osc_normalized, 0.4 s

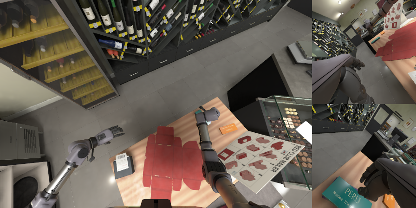R 495 -434 953, 0 0 -100, 56 -83 0, 12, tips 15 33 124, 22 60 125, 5 60 125, -11 41 66, -27 38 60. L 300 281 1027, 14 -20 -97, -56 80 -24, 96, tips 15 12 123, 26 -105 124, 5 -106 125, -16 -106 122, -40 -102 103. Base. Head 0 66. Camera 219 0 1785, 41 0 -91, 0 -100 0

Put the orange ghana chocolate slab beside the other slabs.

[0.045, -0.441, 0.096, 0.000, -0.006, 0.428, 0.04, 0.000, -0.091, 0.000, 0.010, 0.078, -0.005, 0.000, 0.089, -0.001, 0.000, 0.000, 0.000, 0.000, 0.000, 0.000, 0.000, 0.000, 0.000, 0.000, 0.000, 0.000, -1.00, 0.000, 0.000, 0.000, 0.000, 0.000, 0.000, 0.000, 0.000, 0.000, 0.000, 0.000, 0.000, 0.000, 0.000, 0.000, 0.000, 0.000, 0.000, 0.000, 0.000]
